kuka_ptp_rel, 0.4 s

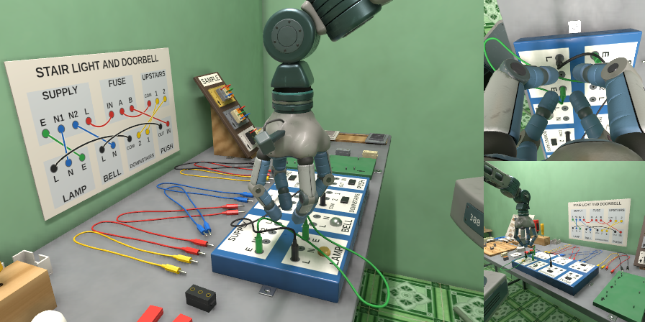R joints -54 84 19 104 -1 57 55, 487 -51 130, 0 0 -100, 9 -100 0, 28, tips 0 -23 157, 28 0 159, 0 23 157, -24 0 157. Torso joints 571. Base. Camera 651 449 396, -16 -93 -33, -98 18 -5

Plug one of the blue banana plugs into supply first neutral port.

PTP_REL {A1 8.84, A2 -0.61, A3 1.16, A4 -6.02, A5 0.57, A6 4.78, A7 0.88}
GRIP(27.7)
SET_index({index_x -1.0, index_y 0.0, index_z -0.1})
